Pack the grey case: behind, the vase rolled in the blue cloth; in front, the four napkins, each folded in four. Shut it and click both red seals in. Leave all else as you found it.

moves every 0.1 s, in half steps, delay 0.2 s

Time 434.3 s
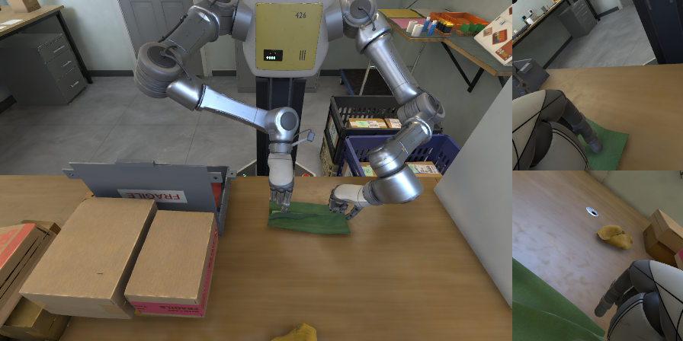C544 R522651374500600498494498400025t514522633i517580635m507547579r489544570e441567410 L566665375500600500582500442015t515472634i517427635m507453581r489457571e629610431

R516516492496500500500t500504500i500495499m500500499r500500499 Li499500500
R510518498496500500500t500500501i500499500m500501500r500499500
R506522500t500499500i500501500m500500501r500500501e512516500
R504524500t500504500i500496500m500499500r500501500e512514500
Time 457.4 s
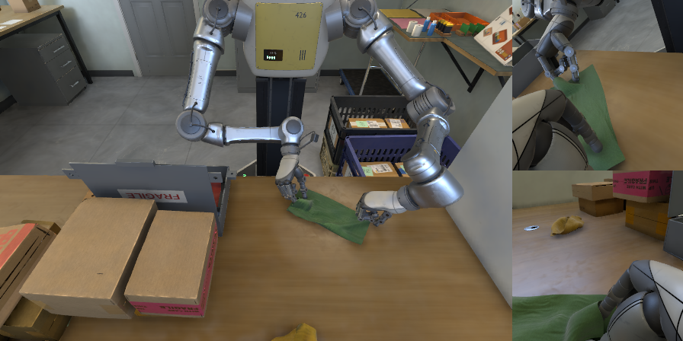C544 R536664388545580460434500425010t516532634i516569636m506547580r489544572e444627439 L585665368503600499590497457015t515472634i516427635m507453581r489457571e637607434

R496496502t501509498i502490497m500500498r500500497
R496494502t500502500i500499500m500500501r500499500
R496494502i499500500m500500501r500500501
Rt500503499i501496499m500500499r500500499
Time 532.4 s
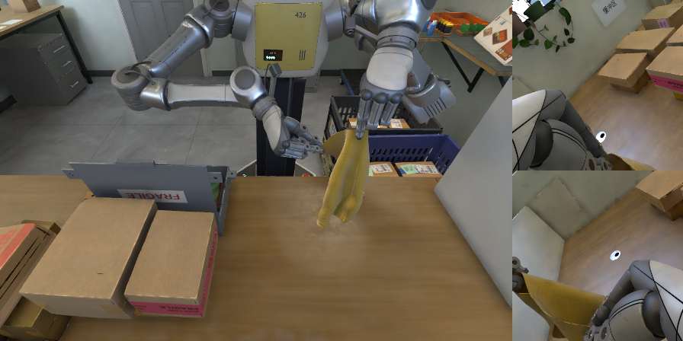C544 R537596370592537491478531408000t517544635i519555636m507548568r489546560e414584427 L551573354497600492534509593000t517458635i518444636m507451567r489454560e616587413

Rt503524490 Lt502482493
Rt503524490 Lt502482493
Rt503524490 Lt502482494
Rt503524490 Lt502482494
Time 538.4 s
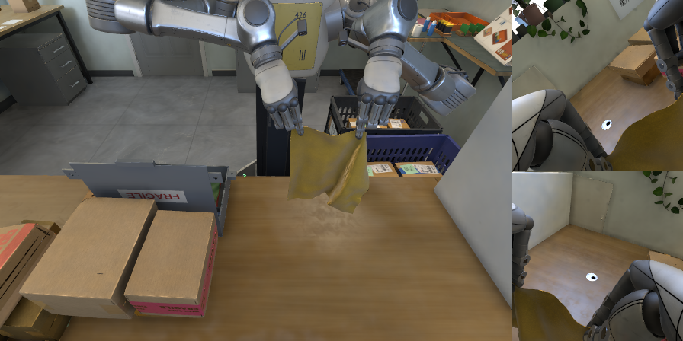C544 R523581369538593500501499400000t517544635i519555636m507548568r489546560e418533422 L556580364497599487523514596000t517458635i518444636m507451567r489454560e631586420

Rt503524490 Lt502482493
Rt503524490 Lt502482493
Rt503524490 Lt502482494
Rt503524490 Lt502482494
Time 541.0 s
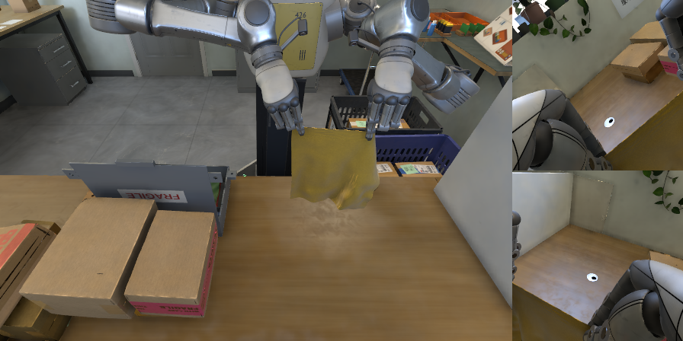C544 R524581369538593500501499400000t517544635i519555636m507548568r489546560e418533422 L561581364496599487523514596000t517458635i518443636m507453576r489456567e636586423

Rt503524490 Lr500500501
Rt503524490
Rt503524490 Li501506498m500500501
Rt503524490
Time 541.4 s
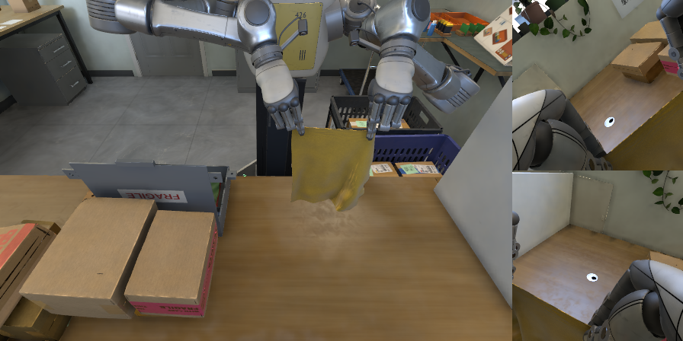C544 R524581369538593500501499400000t517544635i519555636m507548568r489546560e418533422 L561581364496599487523514596000t517458635i518443636m507453576r489456568e636586423

Rt503524490
Rt503524490
Rt503524490
Rt503524490
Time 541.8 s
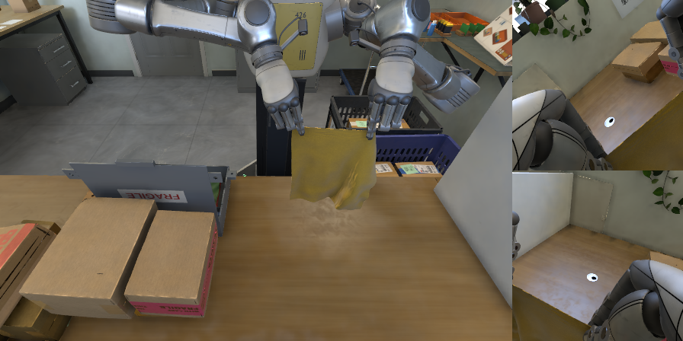C544 R524581369538593500501499400000t517544635i519555636m507548568r489546560e418533422 L561581364497599487523514596000t517458635i518444636m507453577r489456568e636586423

Rt503524490
Rt503524490
Rt503524490
Rt503524490
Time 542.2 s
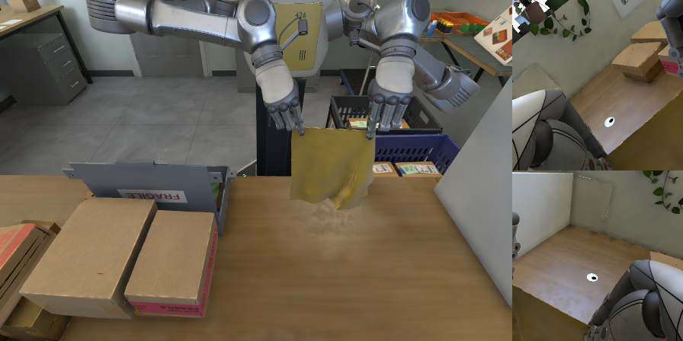C544 R524581369538593500501499400000t517544635i519555636m507548568r489546560e418533422 L561581364497599487523514596000t517458635i518444636m507453577r489456568e636586423

Rt503524490
Rt503524490
Rt503524490
Rt503524490
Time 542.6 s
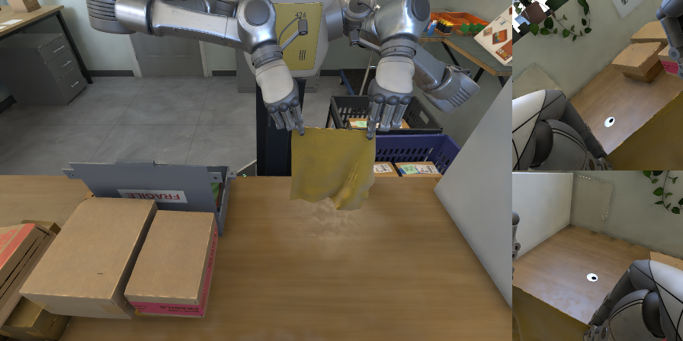C544 R524581369538593500501499400000t517544635i519555636m507548568r489546560e418533422 L561581364497599487523514596000t517458635i518444636m507453577r489456568e636586423

Rt503524490
Rt503524490
Rt503524490
Rt503524490
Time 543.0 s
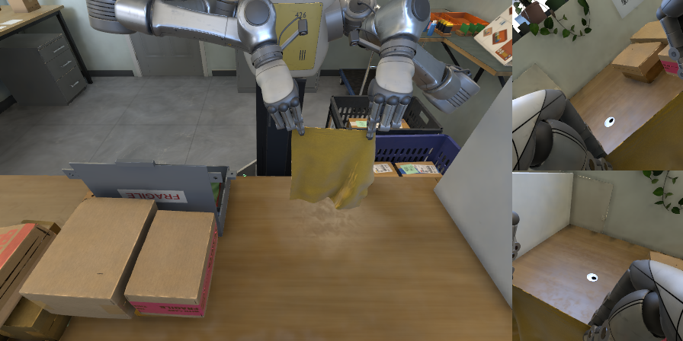C544 R524581369538593500501499400000t517544635i519555636m507548568r489546560e418533422 L561581364497599487523514596000t517458635i518444636m507453577r489456568e636586423

Rt503524490
Rt503524490
Rt503524490
Rt503524490
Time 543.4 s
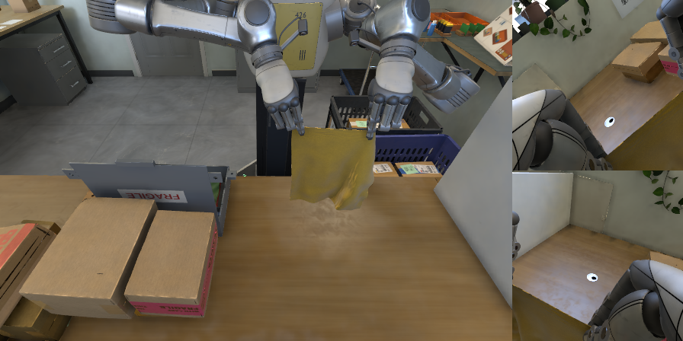C544 R524581369538593500501499400000t517544635i519555636m507548568r489546560e418533422 L561581364497599487523514596000t517458635i518444636m507453577r489456568e636586423

Rt503524490
Rt503524490
Rt503524490
Rt503524490 L506498500
Rt503524490 L508498500
Rt503524490 L510498500
Rt503524490 L512498502m500500501r500500501
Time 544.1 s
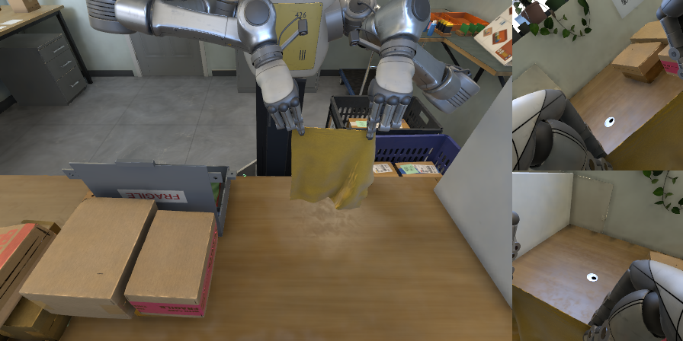C544 R524581369538593500501499400000t517544635i519555636m507548568r489546560e418533422 L562581364496599487523514596000t517459635i518444636m507453577r489456568e636586423

Rt503524490 L512498502
Rt503524490 L512498500t501493499
Rt503524490
Rt503524490 L506498502
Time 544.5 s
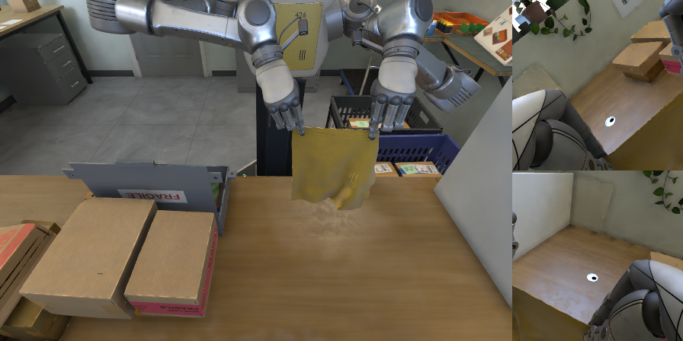C544 R524581369538593500501499400000t517544635i519555636m507548568r489546560e418533422 L563581364496599487523514596000t517459635i518444636m507453578r489456569e637586424

Rt503524490
Rt503524490
Rt503524490
Rt503524490
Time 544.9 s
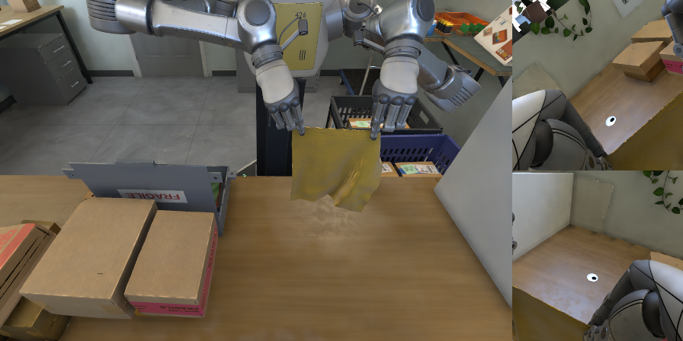C544 R524581369538592500501499400000t517544635i519555636m507548568r489546560e418533422 L563581364496599487523514596000t517459636i518444636m507453578r489456569e637586424

Rt503524490
Rt503524490
Rt503524490
Rt503524490
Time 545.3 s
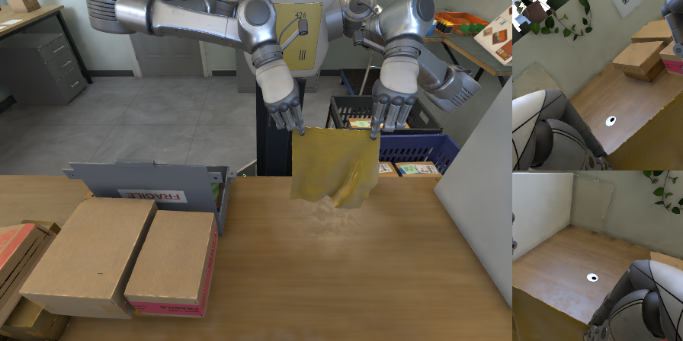C544 R524581369538592500501499400000t517544635i519555636m507548568r489546560e418533422 L563581364496599487523514596000t517459636i518444636m507453578r489456569e637586424

Rt503524490
Rt503524490
Rt503524490
Rt503524490
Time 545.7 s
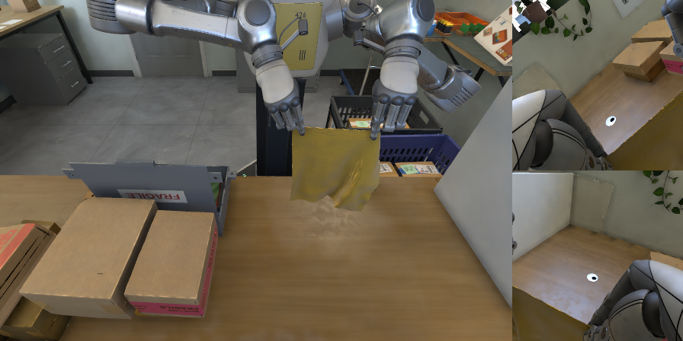C544 R524581369538592500501499400000t517544635i519555636m507548568r489546560e418533422 L563581364496599487523514596000t517459636i518444636m507453578r489456569e637586424

Rt503524490
Rt503524490
Rt503524490
Rt503524490
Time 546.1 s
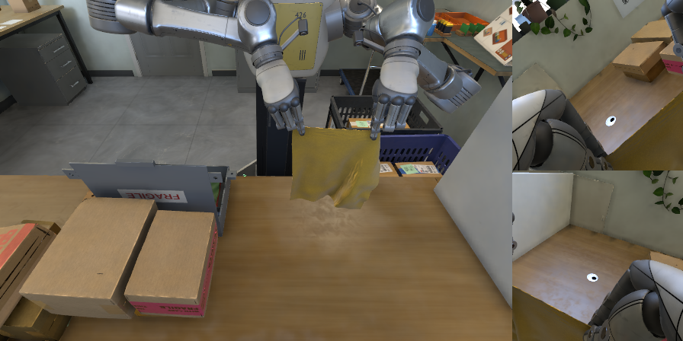C544 R524581369538592500501499400000t517544635i519555636m507548568r489546560e418533422 L563581364496599487523514596000t517459636i518444636m507453578r489456569e637586424

Rt503527489i504475489
Rt505538481i506464480r500500501
Rt506542478i508462477
Rt506543477i508462476
Rt506543477r500500499
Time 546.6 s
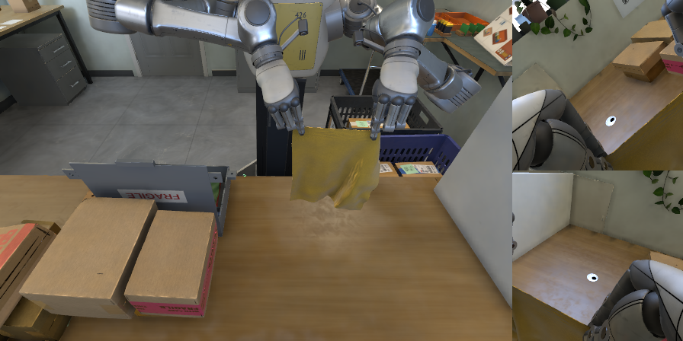C544 R524581369538592500501499400000t517544635i518555635m507548568r489546561e418533422 L563581364496599487523514596000t517459636i518444636m507453578r489456569e637586424

R492498502t506542477
R488498502t506542477i508461476
R486498502t506542477
R486498502t506542477
R484498502t506542477
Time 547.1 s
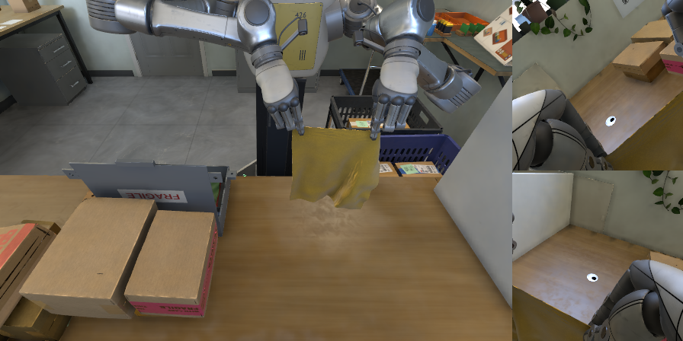C544 R523581369538592500501499400000t517545635i518555636m507548568r489546560e418533422 L563581364496599487523514596000t517458636i518444636m507453578r489456569e637586424

R484498502t506542477
R482498502t506542477
R482498502t506542477
R482500502t506542477
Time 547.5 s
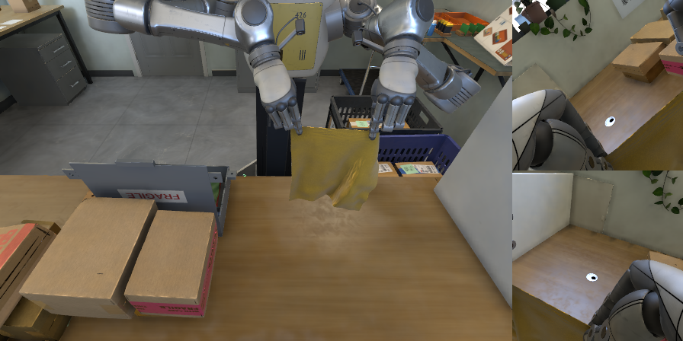C544 R522581369538592500501499400000t517545635i518555636m507548568r489546560e417533423 L563581364496599487523514596000t517459636i518444636m507453578r489456569e637586424

R480498500t506542477
R482498500t506542477
Rt506542477
Rt506542477
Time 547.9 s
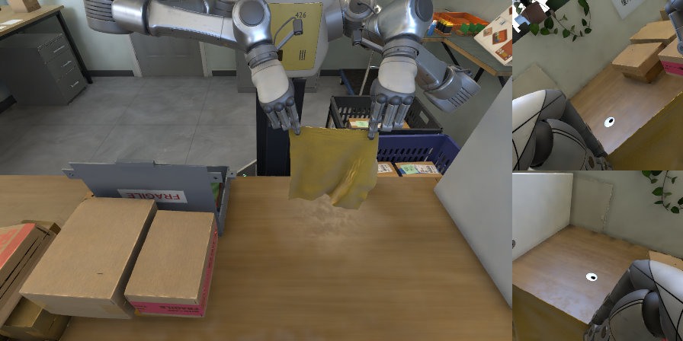C544 R521581369538592500501499400000t517545635i519555636m507548568r489546560e416533423 L562581364496599487523514596000t517459636i519444636m507453578r489456569e637586423

Rt506542477
Rt506543477
Rt506542477
Rt506542477
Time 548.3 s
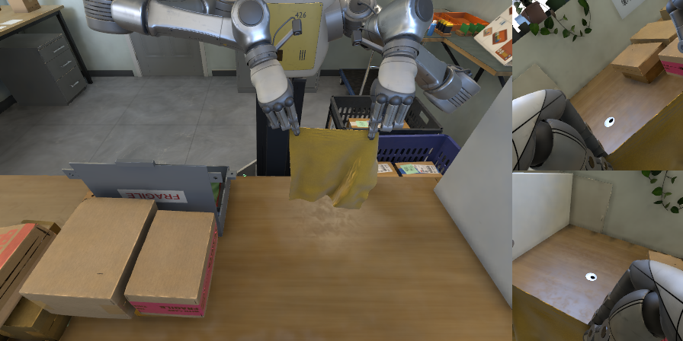C544 R521581369538592500501499400000t517545635i518557636m507548568r489546560e416533424 L563581364496599487523514596000t517459636i519444636m507453578r489456569e637586423

Rt506542477
Rt506542477
Rt506542477
Rt506542477
